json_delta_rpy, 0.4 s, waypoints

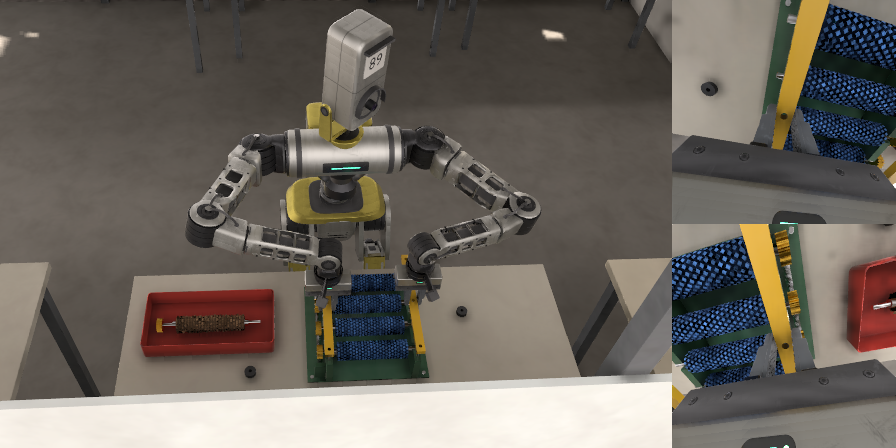R 372 -66 939, 0 0 -100, -4 -100 0, 21. L 372 156 939, 0 0 -100, -3 -100 0, 21. Base. Camera 1327 -186 2346, -65 9 -75, 10 99 3

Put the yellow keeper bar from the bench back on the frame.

{"right": {"position": {"x": 0.9, "y": 0.1, "z": -10.0}, "rotation": {"roll": 0.0, "pitch": 0.0, "yaw": 0.5}, "grip": 0.00}, "left": {"position": {"x": -0.5, "y": -0.2, "z": -9.4}, "grip": 0.00}, "base": {"forward": -0.1, "left": 0.0, "turn_left": 0.0}}
